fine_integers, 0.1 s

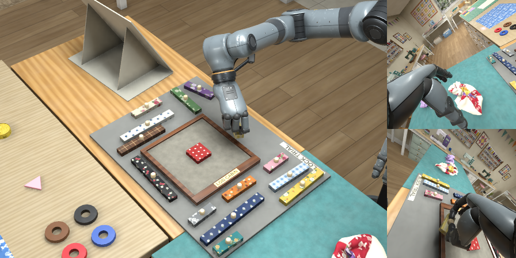R 431 -438 69, 3 6 -100, 64 76 7, 2, tips 17 32 107, 25 55 108, 6 45 63, -13 42 57. L 505 -29 287, 0 0 -100, -100 0 0, 96, tips 17 13 122, 29 -106 123, 6 -107 125, -18 -107 121. Camera 1352 81 1114, -58 -41 -70, -58 81 0
43098,-43783,6912,10691,29417,1087,175,1670,3178,10691,2468,5512,10846,560,4492,6328,-1349,4219,5682,50463,-2948,28721,-22214,22213,-2,9600,1684,1264,12196,2906,-10598,12349,560,-10690,12459,-1799,-10703,12099

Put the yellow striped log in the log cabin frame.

45789,-46854,6892,14957,27301,970,0,1849,3709,10482,2471,4944,10542,560,4496,6313,-1328,4144,5744,50458,-2927,28737,-22214,22210,-9,9600,1684,1264,12196,2906,-10598,12349,560,-10690,12459,-1799,-10703,12099
